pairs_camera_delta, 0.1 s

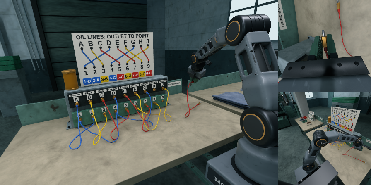R 377 -86 962, 15 63 76, 63 53 -57, 15. Base. Camera 452, -5 -95 -30

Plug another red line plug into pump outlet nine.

position x=-31 y=-2 z=-2 rotation rx=+1.8 ry=-14.2 rz=-1.0 grip=-15 | base forward=+0 left=+0 turn_left=+0.0
